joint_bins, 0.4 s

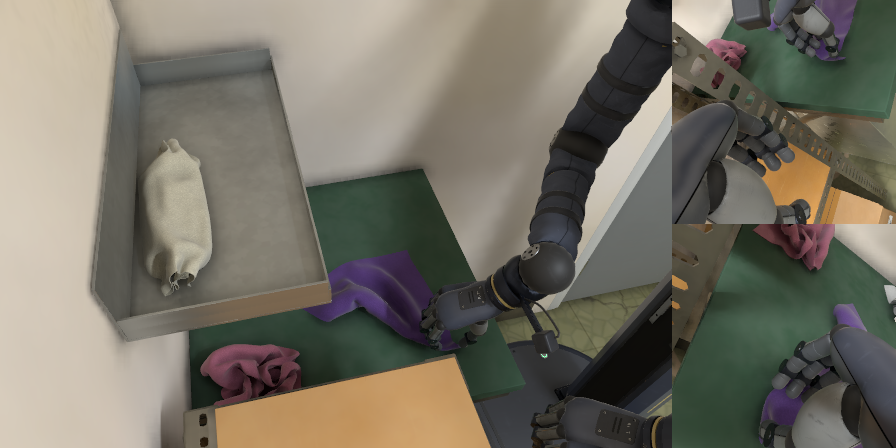R joints 4 7 -47 101 -26 -82 65, 418 -41 37, -1 0 -100, 95 -30 0, 28, tips 15 25 125, 21 68 125, 4 68 125, -12 69 122, -27 71 110. L joints 72 63 -122 127 14 -31 56, 356 170 112, 0 0 -100, -67 74 -1, 34, tips 15 -22 124, 21 -71 125, 4 -72 125, -12 -72 122, -28 -74 109. Torso joints 916. Camera 713 286 818, -18 -62 -76, -96 28 -1

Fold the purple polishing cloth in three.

129 138 128 139 138 128 122 79 128 128 128 128 128 128 128 129 128 128 129 128 128 128 128 121 119 135 128 124 115 138 91 128 128 128 128 128 128 128 128 128 128 128 128 128 128 128 128
